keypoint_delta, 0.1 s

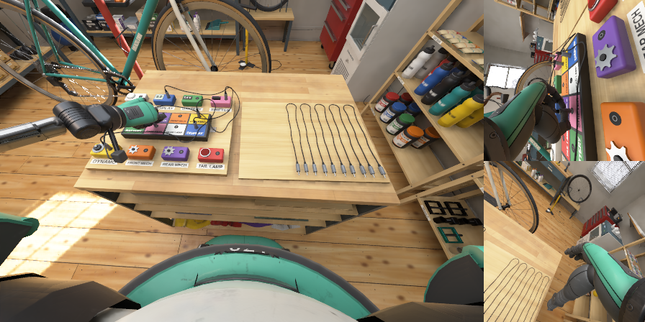R 327 42 436, 0 100 0, 5 0 100, 96, tips 15 -12 123, 21 106 124, 4 106 125, -13 107 122, -28 104 102. L -308 411 402, -24 81 53, -85 8 -52, 0, tips 17 -36 107, 18 -58 109, 7 -45 63, -10 -43 56, -22 -42 51. Base. Head 3 53. Camera 472, -1 86 51, 100 1 0

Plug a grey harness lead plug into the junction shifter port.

R499500501499500499499500499 L498510498494501496502501500t504475481i506526479m500500500r500500500l500500500 B500500500
